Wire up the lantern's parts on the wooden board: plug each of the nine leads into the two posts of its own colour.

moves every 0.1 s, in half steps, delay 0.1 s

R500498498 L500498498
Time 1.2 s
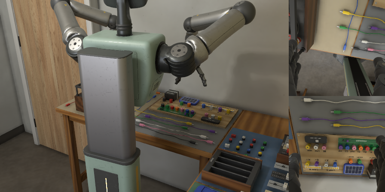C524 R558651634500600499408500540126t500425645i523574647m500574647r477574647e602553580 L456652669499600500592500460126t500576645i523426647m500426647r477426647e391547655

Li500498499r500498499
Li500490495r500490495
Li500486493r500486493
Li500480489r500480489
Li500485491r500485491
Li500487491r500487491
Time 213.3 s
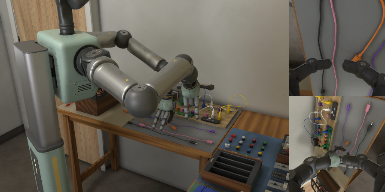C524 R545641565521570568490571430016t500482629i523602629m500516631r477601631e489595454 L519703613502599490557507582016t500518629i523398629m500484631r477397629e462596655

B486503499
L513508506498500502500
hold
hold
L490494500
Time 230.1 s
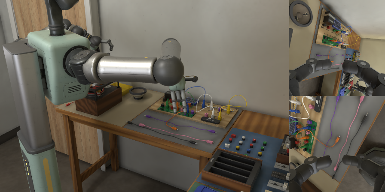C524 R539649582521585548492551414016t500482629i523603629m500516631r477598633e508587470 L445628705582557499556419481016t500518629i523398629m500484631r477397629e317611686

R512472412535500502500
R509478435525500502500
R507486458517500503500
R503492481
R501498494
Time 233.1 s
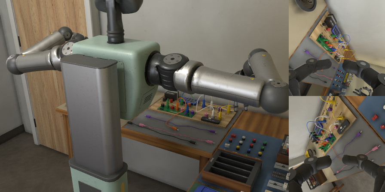C524 R599642583491571570520570432016t500482629i523603629m500516631r477598633e595596459 L453629671575557533558419505016t500518629i523398629m500484631r477397629e344610602

hold
hold
hold
hold
L510508490496500503500
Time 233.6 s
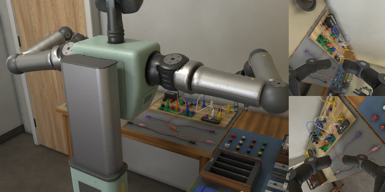C524 R600643583490571570520570432016t500482629i523603629m500516631r477598633e595596459 L454629671575557533559419505016t500518629i523398629m500484631r477397629e345610602

L527520483489500508500
L548536471481498516500
L564548462474496523500
L573556454470496526500
L579560451468494526500
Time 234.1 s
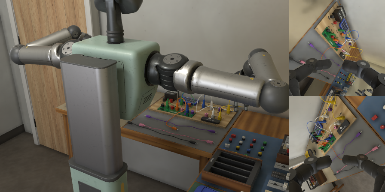C524 R600642583491571570520570431016t500482629i523603629m500516631r477598633e595596459 L465638664566571524569430519016t500518629i523398629m500484631r477397629e352593619

L577560451470492526500
L575560452470490524500
L576562450471488521500
L576562450473488519500
L578562449472486515500
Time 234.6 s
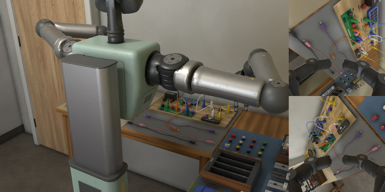C524 R600643583491571570520570431016t500482629i523603629m500516631r477598633e595596458 L486656651546589507579456542016t500518629i523398629m500484631r477397629e383573645

L577562451474486511500
L577564451475486509500e619512541
L576566450475486507500e614522532
L576566450472486505500
L575564452472486503500
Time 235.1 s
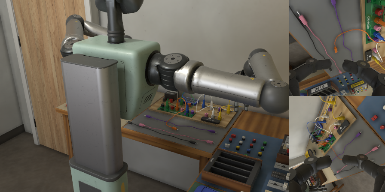C524 R600643583491571570520570431016t500482629i523603629m500516631r477598633e595596458 L507674637537592490576477561016t500518629i523398629m500484631r477397629e415578656

L573564454472488503500
L573564454472488503500
L573568452470490501500
L567570457470492501500e574566491
L551572468474494501500
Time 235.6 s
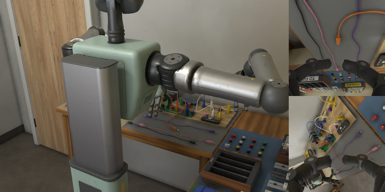C524 R600643583491571570520570431016t500482629i523603629m500516631r477598633e595596458 L528693623535588468569499573016t500518629i523398629m500484631r477397629e438595656

L535572477480496500500
L514558489490498500500
L502536498498498498500
L498516498
hold
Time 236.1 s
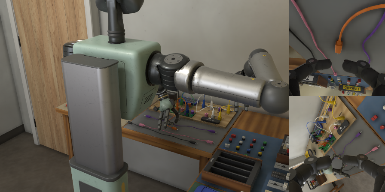C524 R600643583490571570520570431016t500482629i523603629m500516631r477598633e595596458 L535708619536584458566508574016t500518629i523398629m500484631r477397629e444606654

L498498500
L498498500
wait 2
L496498501
L494498501
hold
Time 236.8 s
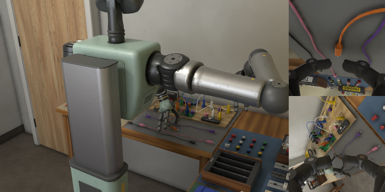C524 R600643583490571570520570432016t500482629i523603629m500516631r477598633e595596458 L535708619536584459566508574016t500518629i523398629m500484631r477397629e444606654

hold
L498498500
hold
L496500501
L494504501
L494508501
L494510501
